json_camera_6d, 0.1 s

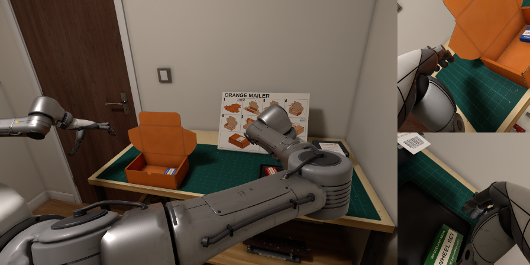R 363 138 794, 7 91 41, 97 4 -26, 94, tips 10 -4 134, 25 107 136, 6 106 136, -11 107 131. L -424 61 925, 10 88 47, -61 42 -67, 104, tips 6 39 115, 25 -142 112, 6 -143 112, -12 -143 109. Base. Camera 1419, -7 -91 -41
{"right": {"position": [0.363, 0.138, 0.794], "rotation": [0.250, -0.414, 0.875, 0.966, 0.041, -0.256], "gripper": 0.094, "thumb": [0.010, -0.004, 0.134], "index": [0.025, 0.107, 0.136], "middle": [0.006, 0.106, 0.136], "ring": [-0.011, 0.107, 0.131]}, "left": {"position": [-0.424, 0.061, 0.925], "rotation": [0.783, 0.224, -0.580, -0.615, 0.422, -0.666], "gripper": 0.104, "thumb": [0.006, 0.039, 0.115], "index": [0.025, -0.142, 0.112], "middle": [0.006, -0.143, 0.112], "ring": [-0.012, -0.143, 0.109]}, "base": [0.000, 0.000, 0.000]}

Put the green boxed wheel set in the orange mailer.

{"right": {"position": [0.365, 0.165, 0.808], "rotation": [0.228, -0.413, 0.882, 0.971, 0.032, -0.236], "gripper": 0.094, "thumb": [0.009, -0.004, 0.134], "index": [0.025, 0.106, 0.136], "middle": [0.006, 0.106, 0.136], "ring": [-0.011, 0.107, 0.131]}, "left": {"position": [-0.424, 0.061, 0.925], "rotation": [0.783, 0.224, -0.580, -0.614, 0.422, -0.666], "gripper": 0.104, "thumb": [0.006, 0.039, 0.114], "index": [0.025, -0.142, 0.112], "middle": [0.006, -0.143, 0.112], "ring": [-0.012, -0.144, 0.108]}, "base": [0.000, 0.000, 0.000]}
